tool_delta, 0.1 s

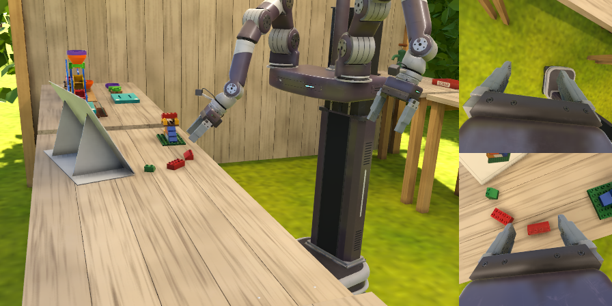R -126 455 1711, -67 74 -10, -16 -1 99, 87. L 448 300 1316, -38 92 -10, -48 -10 87, 94. Base. Camera 543, 1 29 96, 100 -3 0

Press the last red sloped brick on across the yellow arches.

R497497509502501498500 L500500500 B500500500
